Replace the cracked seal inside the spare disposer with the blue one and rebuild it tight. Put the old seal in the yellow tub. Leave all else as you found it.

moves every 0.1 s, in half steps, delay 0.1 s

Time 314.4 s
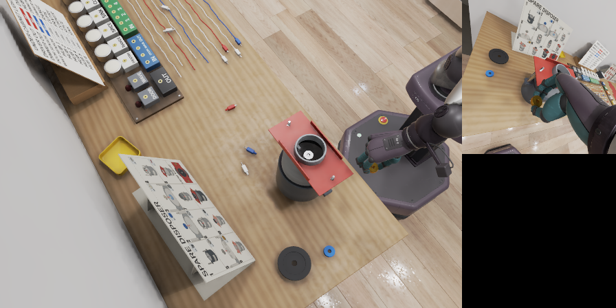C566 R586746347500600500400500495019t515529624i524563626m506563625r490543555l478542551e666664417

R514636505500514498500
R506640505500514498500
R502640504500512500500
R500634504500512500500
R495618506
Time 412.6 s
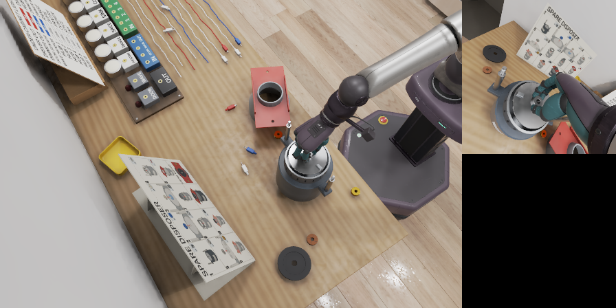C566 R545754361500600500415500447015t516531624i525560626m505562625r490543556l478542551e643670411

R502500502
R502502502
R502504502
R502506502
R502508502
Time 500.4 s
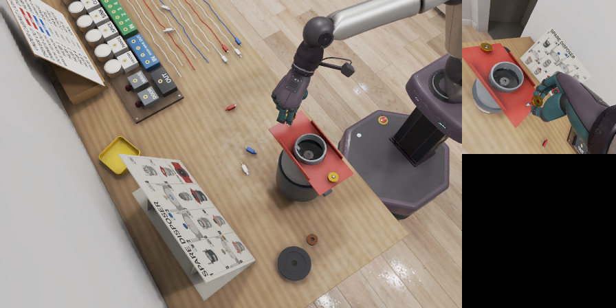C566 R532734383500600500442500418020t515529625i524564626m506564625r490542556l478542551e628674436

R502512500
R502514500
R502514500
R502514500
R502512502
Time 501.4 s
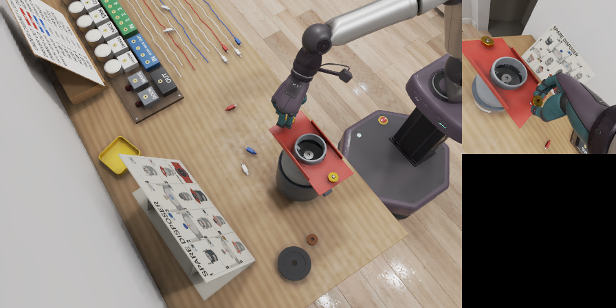C566 R532740383500600500442500418020t515529625i524564626m506564626r490543556l478542551e627674436

R502508500
R502510500
R502512502t502514496i499492497m499494497
R502510502m499493497
R502506502
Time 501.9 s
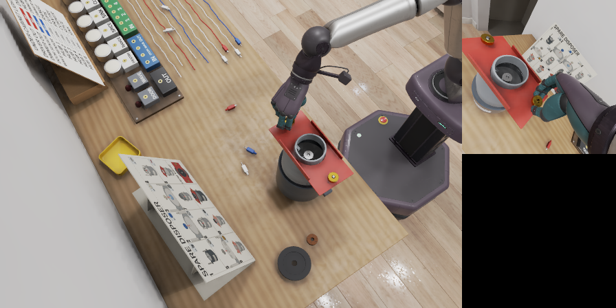C566 R532742383500600500442500418020t515529625i524564625m506564625r490543556l478542551e627675436

R502504500m500494498
Rt502515496i498491498
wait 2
Rt502514496i499492497
R502496502t501506499i500496499m500497499
Rt500499500i500501500m500501500
R504494502t500497500i500503500m500503500
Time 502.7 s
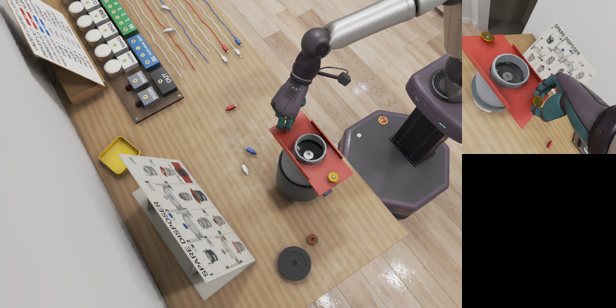C566 R532743383500600500442500418021t515529625i524564625m506564626r490543556l478542551e627675436

R511492509t500496500i500504500m500504500
R515492517t500493500i500508500m500508500r500499502l500499501
R501494534i500506500r500498506l501498505
R488498549t500497500m500504499r500499504l500499504
R485498555r500497504l501499505
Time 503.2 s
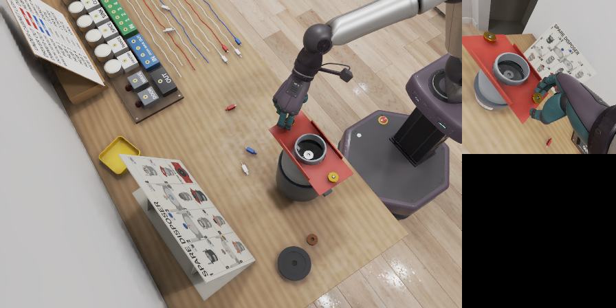C566 R533742386500600499442500418039t515521625i524576626m506575626r490541560l478540554e628674437

R497500556i499495499m500499499r500498504l501499504
R518500542502500500500i498489499m500498500
R540500522i498484498l500500502
R557500491i500482498r500501502l500500501
R563500463i501488498
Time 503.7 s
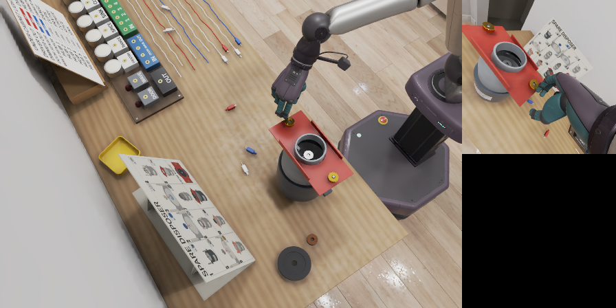C566 R533742394500600500441500419037t515521625i521573625m506573625r490539564l478539559e630673440

R551500448i501497500
R535502441i501503501
R509504445i501505502
R485504461m501508503
R461502489i500502500m501507502
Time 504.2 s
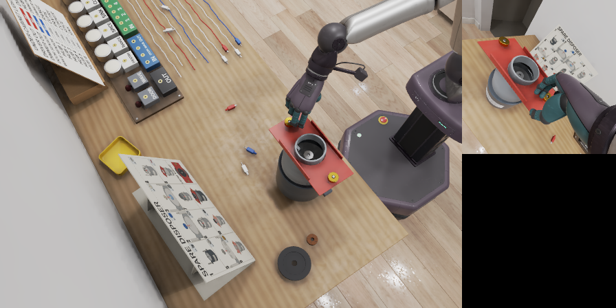C566 R541742384500600500442500418034t515521625i524571625m506571625r490540566l478539559e636670437

R451500514m500501501
R449498538i500501500m499500500
R455500554m499497499
R473500560m499495498
R493500560m499495498
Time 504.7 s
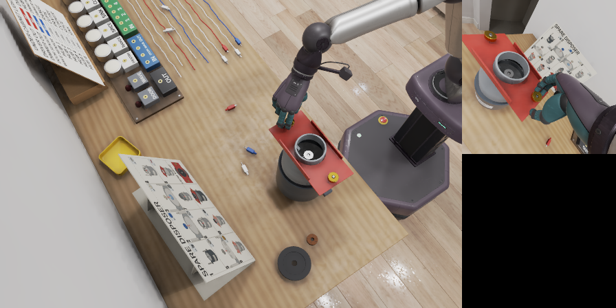C566 R532742387500600500443500418041t515521625i525579626m506575626r490540566l478539559e628674438

R518500544i498489499m500498500
R540502524i498483498
R559500491i500482498m500501501
R565500464i501488498
R551498448i501499500
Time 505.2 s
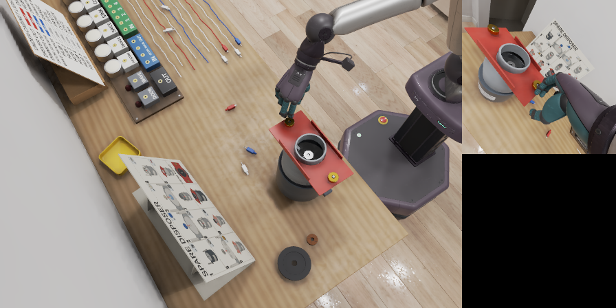C566 R536742393500600500442500419033t515521625i523568624m506572625r490540566l478539559e632672440

R533502441i501504501m501502500
R511502447i501506501m502506501
R485504461m501508502
R463502489m501508502
R451500512m500502501
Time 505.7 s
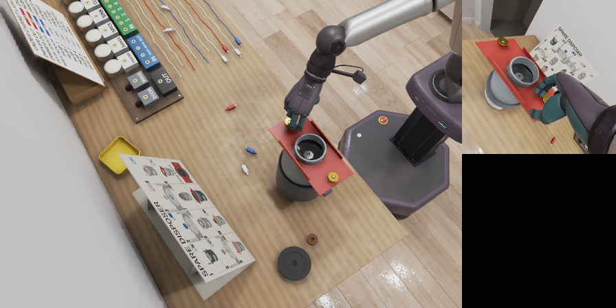C566 R540742383500600500442500418036t515521625i524572625m507573625r490540566l478539559e635671437

R449498538
R455500554m499497500
R470500562m499495499
R493500560m499494499
R518500544i497489499m500498499
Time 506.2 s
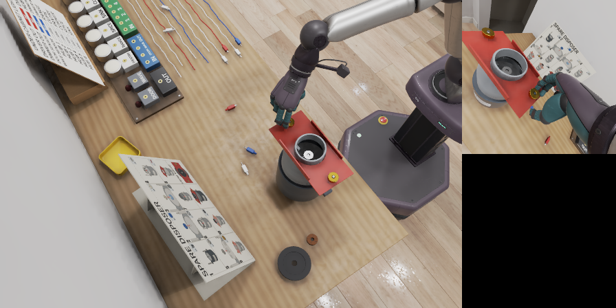C566 R531742389500600500443500418042t515521625i526583626m507573626r490540566l478539559e627674438

R542500522i497484499
R559500491i499482499m500501500
R563500463i501489499
R551500448i501498500
R535500443i501504501
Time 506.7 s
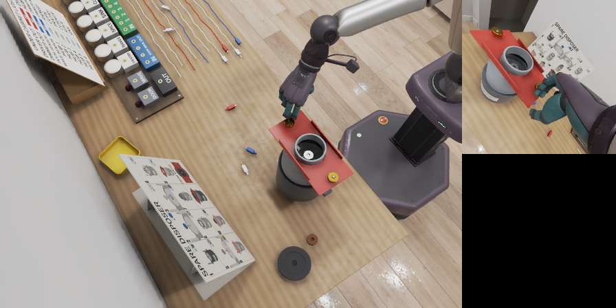C566 R538742391499600500442500419031t515521625i522567625m505568624r490540566l478539559e634671439

R511502447i501505501m501506502
R485504461m501508503
R461502489i500502500m501508502
R451500514i500501500m500502500
R449498538
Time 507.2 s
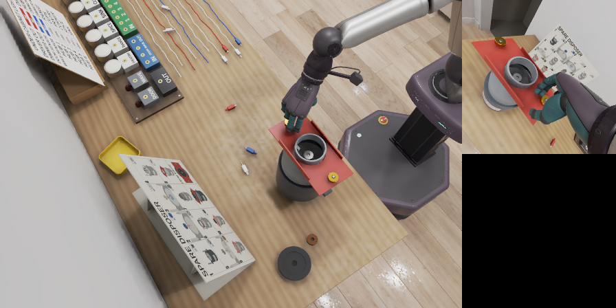C566 R538743383500600500442500418037t515521625i523572626m507575626r490540566l478539559e633672436

R455498554m499497499
R473500560m499495499
R493500560m499495499
R520500544i498489499m500498500
R542500522i499485498
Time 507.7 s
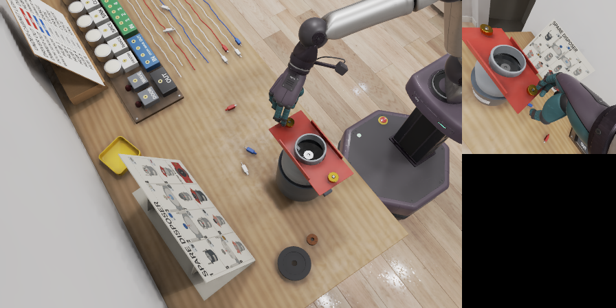C566 R531742391500600500442500418042t515521625i524584626m506572625r490540566l478539559e627675439

R559500489i500485498
R563498463i501491498
R549500450i501500500
R533500443i501504501m501503501
R511502447i501505502
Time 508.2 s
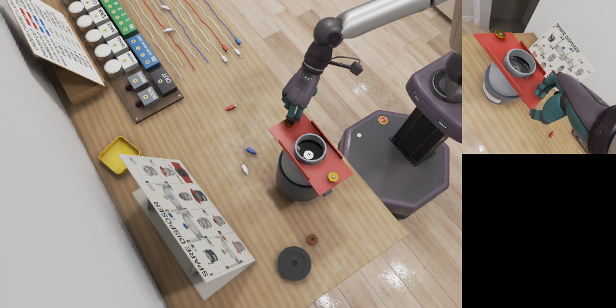C566 R540742389500600500442500419031t515521625i523568624m506566624r490540566l478539559e635671439

R487504461m501509503
R463502489i500502500m500508502
R451500508m500501500
R453498508
R464498501m499497499
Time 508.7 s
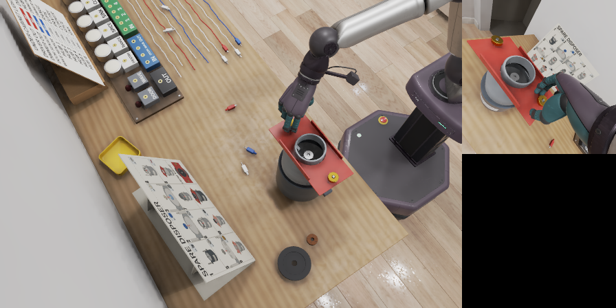C566 R536743383500600500443500418038t515521625i524572625m507576626r490540566l478539559e631672436

R478500494
hold
Rm500499500
hold
hold
R527500494
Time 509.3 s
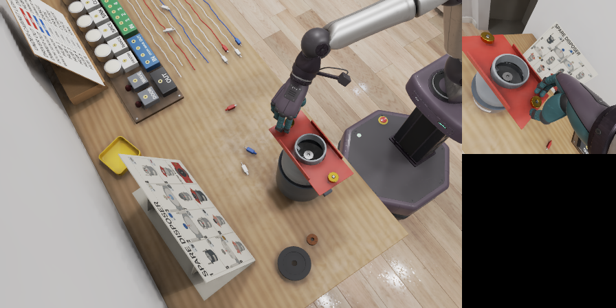C566 R532743383500600500442500418036t515521625i524572625m506572625r490540566l478539559e627675436

R549502490
R552500499
R535500513
R496500524
R465500529
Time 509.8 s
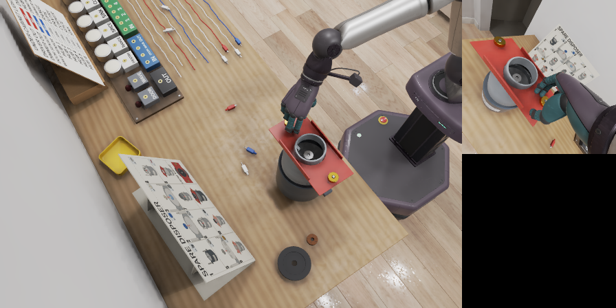C566 R538743382500600500442500418037t515521625i524572625m507574626r490540566l478539559e632672436

R448500540
R448500548m499495499
R472500518
R500500480i498495500m499495499
R534500459i498492500m500499500
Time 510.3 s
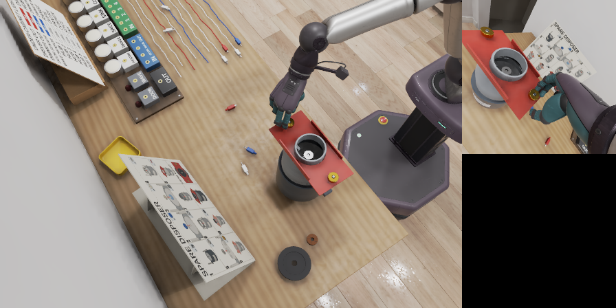C566 R531743387500600500443500418038t515521625i525578626m506572625r490540566l478539559e627675438

R556500461i499494499m500501500
R552498484
R533498509i500501500
R496500524
R465500529
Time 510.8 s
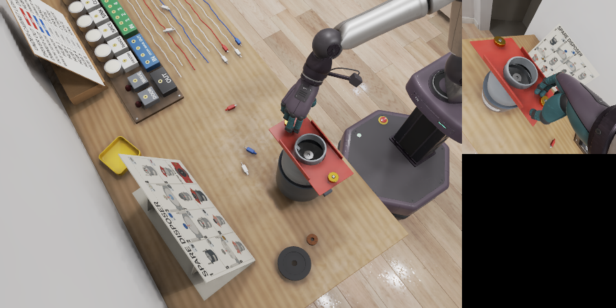C566 R538743383500600500442500418036t515521625i523571625m506574626r490540566l478539559e632672436

R448500540
R448500546m499495499
R473500516m498493499
R498500480i499495499m499494499
R532500459i499492499m500499500
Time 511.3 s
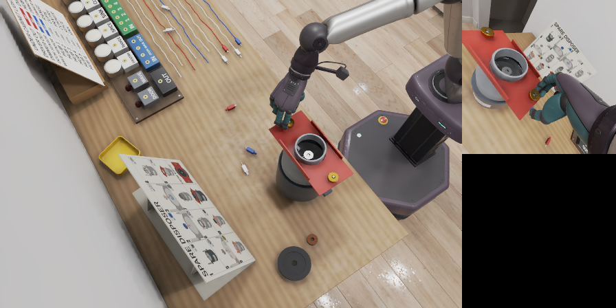C566 R531743387500600500443500418038t515521625i524578626m506571625r490540566l478539559e627675438

R554498461i499494499m500501500
R552498484i500498500
R533498509i500501500m500501500
R496500524e495504516
R465500529
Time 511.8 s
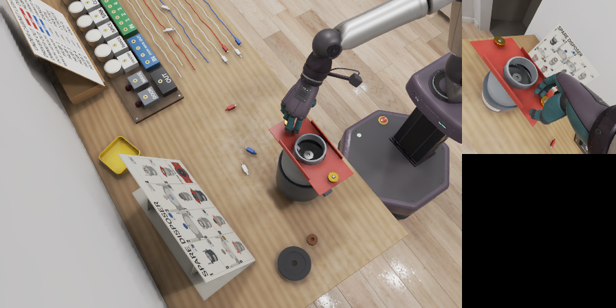C566 R538743382500600500442500418036t515521625i523571625m506574626r490540566l478539559e632672436

R450500540m500497499
R448500548
R470500517m499493499
R496500482m499493499
R529498462i498492500m500499500
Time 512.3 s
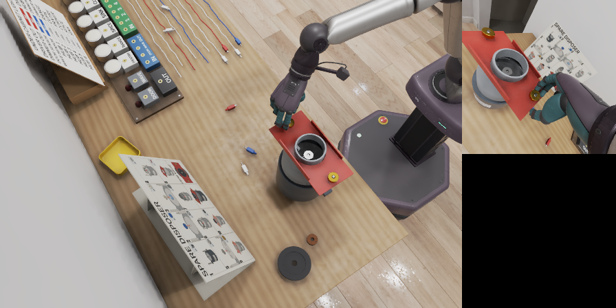C566 R531743387500600500443500418039t515521625i525578626m506572625r490540566l478539559e627675439

R553498463i499493499
R554496485i500498500
R536498507i500501500
R496500524
R465500529m500499500
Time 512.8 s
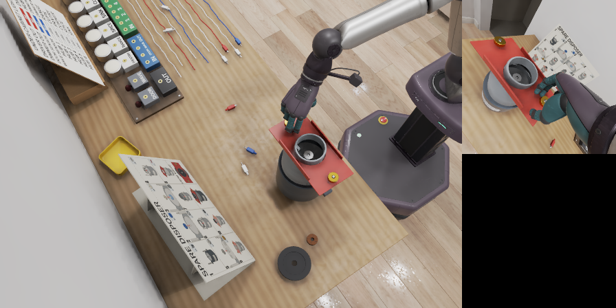C566 R539743382500600500442500418036t515521625i523571625m507574626r490540566l478539559e632672437

R448500540
R448500546m499495499
R470500517m498492498
R494500481m499494498
R505498466i498492499m500499500
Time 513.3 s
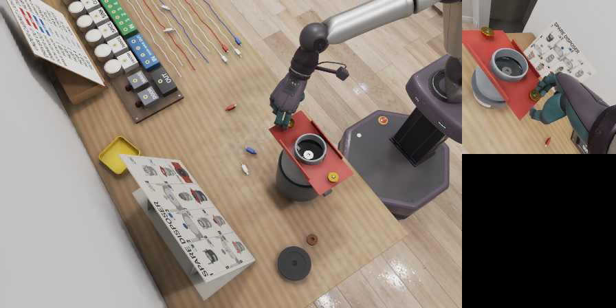C566 R531743387500600500443500418038t515521625i524578626m506571625r490540566l478539559e627675439

Ri499494499m500501501
Ri500498500m500502501
Ri500501500m500501500
hold
hold
R502500500t500506500i500496500m500495500
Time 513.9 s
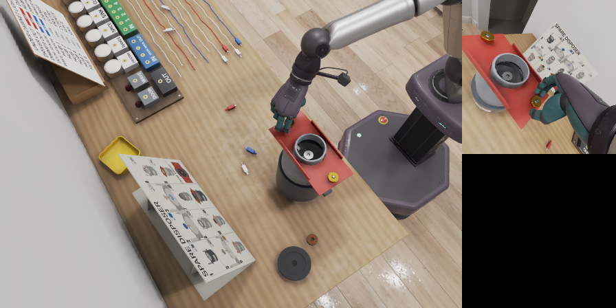C566 R531743383500600500442500418036t515521625i523572625m506572625r490540566l478539559e626675437

hold
Rt500506500i500496500m500495500
R502500502t500506500i500496500m500495500
Rt500501499i500496500m500495500
Rt500500499i500496500m500495500
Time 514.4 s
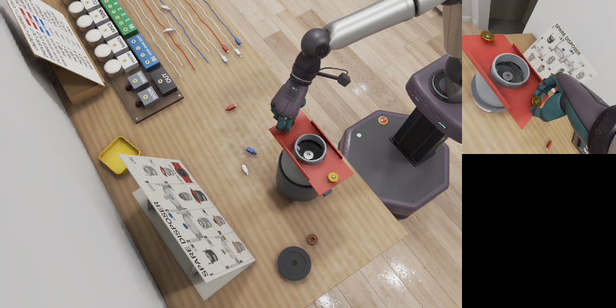C566 R532743383500600500442500418023t515527625i523566625m506565625r490540566l478539559e626675437

Ri500496500m500500499
R502500500500504500500i500495500m500501499
R502498502500520500500t501507499i500498500m500496499
R502498502500538500500t502519495i499493497m500490497r500500498l501500498
R502498502500554500500t502520495i499493497m500490497r500500497
R502498500500560500500t502521493i499491496m499489495r500500497l501500497
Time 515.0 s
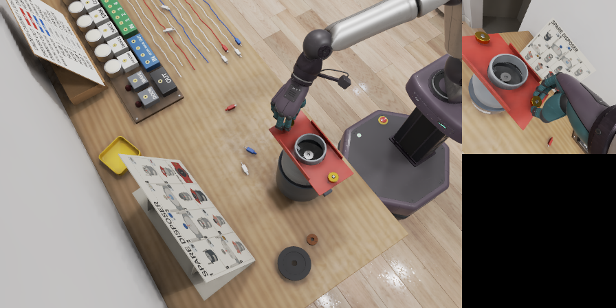C566 R531744383500600500435500424020t515528624i524563625m506564625r490540565l479539559e628674435

R502498500500562500500t504523492i498490497m499487495r500500497
R502498502500564502500t505526490i498489496m499485493r500500497l500500498
R502498502500564502500t506529489i498488496m499483493r500500497l500500498
R502498502500564502500t507530488i498487495m499483492r500500497l500501498
R502498502500564500500r500501497l500501498
